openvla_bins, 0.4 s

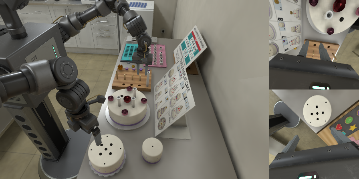R -180 169 616, 0 75 66, 82 38 -43, 110. L 45 -101 967, 0 75 66, -98 -12 13, 36. Base. Camera 1579, 0 -75 -66

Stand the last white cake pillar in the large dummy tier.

128 128 128 128 128 128 255 155 104 182 128 128 128 82 128 128 128
